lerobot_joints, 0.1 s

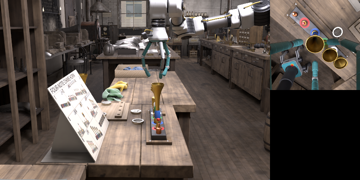R joints 53 69 -37 94 78 -107 156, 516 -555 254, 0 0 -100, -76 -65 0, 66, tips 0 -39 199, 34 20 199, -34 20 199. Torso joints 484. Base. Camera 1691 -31 471, -86 -47 -22, -48 88 -1
{"j1.pos": 52.5, "j2.pos": 69.3, "j3.pos": -37.5, "j4.pos": 94.1, "j5.pos": 77.9, "j6.pos": -107.2, "j7.pos": 156.1, "grip.pos": 38, "thumb_x.pos": 0.0, "thumb_y.pos": -39.4, "thumb_z.pos": 198.8, "index_x.pos": 33.8, "index_y.pos": 19.6, "index_z.pos": 199.2, "middle_x.pos": -34.1, "middle_y.pos": 20.0, "middle_z.pos": 199.2, "t1.pos": 484.4, "forward.pos": 0.0, "left.pos": 0.0, "turn_left.pos": 0.0}

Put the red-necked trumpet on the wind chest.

{"j1.pos": 53.2, "j2.pos": 69.0, "j3.pos": -37.3, "j4.pos": 93.9, "j5.pos": 78.0, "j6.pos": -108.2, "j7.pos": 156.1, "grip.pos": 38, "thumb_x.pos": 0.0, "thumb_y.pos": -39.3, "thumb_z.pos": 198.8, "index_x.pos": 34.4, "index_y.pos": 19.1, "index_z.pos": 199.2, "middle_x.pos": -34.0, "middle_y.pos": 19.8, "middle_z.pos": 199.2, "t1.pos": 484.4, "forward.pos": 0.0, "left.pos": 0.1, "turn_left.pos": 0.0}
